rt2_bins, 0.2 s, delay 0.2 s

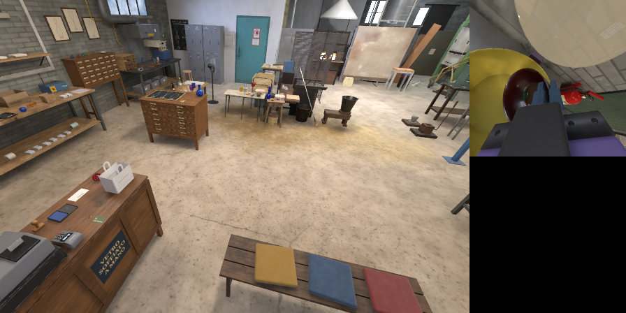R 796 -101 1166, 82 -9 -57, 41 -61 68, 11. Base. Camera -583 464 2071, -79 -17 -58, -24 97 3

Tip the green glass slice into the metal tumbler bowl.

0 124 136 130 109 113 141 255 128 128 128
